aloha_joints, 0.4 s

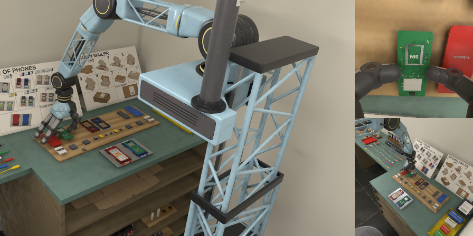R joints -4 87 7 66 -13 27 -75, 806 103 25, 1 2 -100, -1 100 2, 34, tips 0 -30 157, 30 120 161, 0 27 160, -30 118 162. Torso joints 848. Camera -554 894 1022, 57 -67 -49, -70 -70 13
[-0.063, 1.521, 0.115, 1.148, -0.219, 0.473, -1.313, 0.22, 0.000, -0.030, 0.157, 0.030, 0.120, 0.161, 0.000, 0.027, 0.160, -0.030, 0.118, 0.162, 0.848]

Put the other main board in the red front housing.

[-0.047, 1.410, 0.095, 1.377, -0.228, 0.354, -1.293, 0.21, 0.000, -0.029, 0.157, 0.030, 0.120, 0.161, 0.000, 0.025, 0.160, -0.030, 0.119, 0.162, 0.848]
